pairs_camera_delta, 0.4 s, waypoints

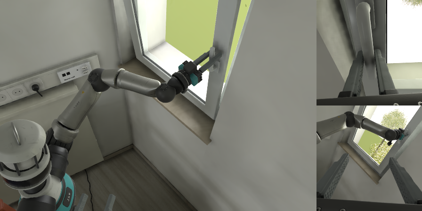R -163 249 695, 19 -74 64, 90 -12 -42, 80. L 201 -183 920, 77 -61 17, -61 -65 45, 20. Camera 2235, 0 -59 -80

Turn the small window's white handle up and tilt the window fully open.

R: position x=-1 y=+1 z=-1 rotation rx=+0.1 ry=+0.0 rz=+0.0 | L: position x=-12 y=+10 z=-2 rotation rx=+0.5 ry=-0.2 rz=+0.1 grip=+48
